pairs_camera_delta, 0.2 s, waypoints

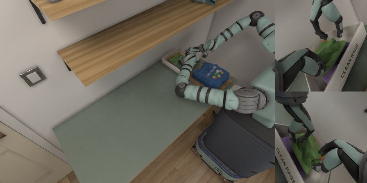R 425 -292 1296, -13 48 86, -83 -54 17, 35, tips 13 15 105, 18 63 105, 3 63 105. L 358 -218 1290, 6 47 88, 31 83 -46, 0, tips 13 -33 103, 17 -45 105, 4 -47 104. Base. Camera 1720, -7 -62 -78

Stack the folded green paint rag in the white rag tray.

R: position x=-1 y=+0 z=-1 rotation rx=-0.5 ry=+0.3 rz=-0.3 grip=+1 thumb thumb_x=+0 thumb_y=+0 thumb_z=+0 index index_x=+0 index_y=+0 index_z=+0 middle middle_x=+0 middle_y=+0 middle_z=+0 | L: position x=+0 y=-3 z=-4 grip=-1 thumb thumb_x=+0 thumb_y=-9 thumb_z=-3 index index_x=+0 index_y=+8 index_z=-3 middle middle_x=+0 middle_y=+2 middle_z=-1 | base forward=+0 left=+0 turn_left=+0.0
